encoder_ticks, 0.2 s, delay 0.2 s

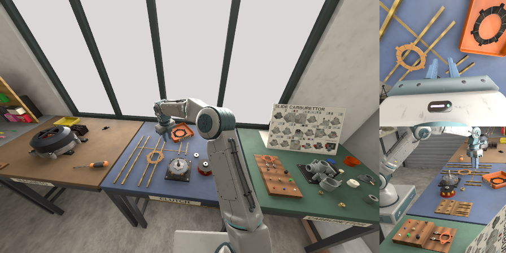R joints -13 44 31 71 -25 70 0, 594 312 86, 3 -2 -100, 72 -70 3, 25. Torso joints 392. Base. Camera 11 153 619, 80 3 -60, 4 -100 0
1896,2550,2405,2860,1768,2846,2043,25,392,0,0,2048

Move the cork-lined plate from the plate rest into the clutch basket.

1838,2500,2370,2999,1818,2750,2307,25,393,0,0,2048
